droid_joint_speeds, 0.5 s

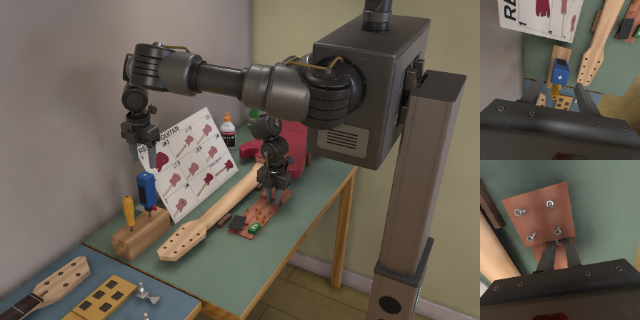R joints 63 15 -117 97 -58 -29 80, 362 -125 23, 0 0 -100, -100 2 0, 20. L joints 96 15 -117 65 -69 15 51, 635 205 272, 0 0 -100, -100 2 0, 60. Torso joints 937. Base. Camera -230 1084 951, 45 -75 -49, -86 -51 -1

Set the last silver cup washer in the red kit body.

[0.02, 0.01, 0.01, 0.03, -0.02, 0.00, 0.02, 1.00, 0.00, 0.00, 0.00, 0.00, 0.00, 0.00, 0.00, 0.46, 0.000, 0.000, 0.000, 0.000]
